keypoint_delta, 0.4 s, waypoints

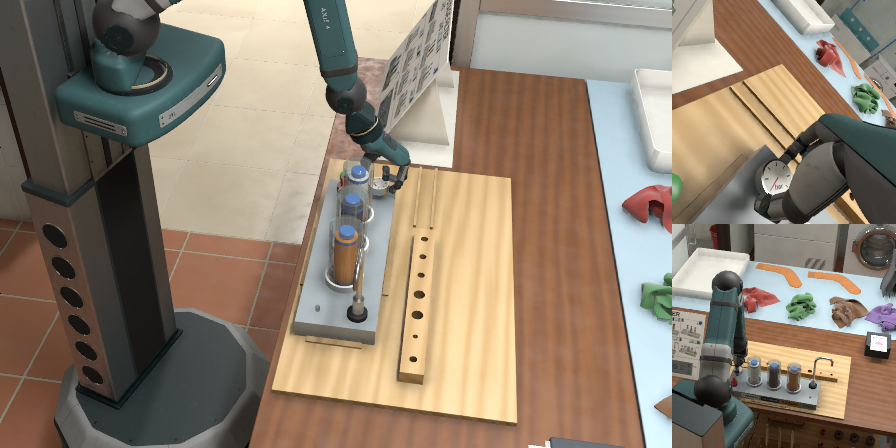R 120 1024 1278, -16 99 0, 99 16 -4, 29, tips 18 14 124, 15 71 125, 7 45 69. Base. Camera 1096, 2 66 75, 100 -3 0

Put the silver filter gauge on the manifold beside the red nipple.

R500500499510502501490499501t480508500i520493500m500500499 B500500500
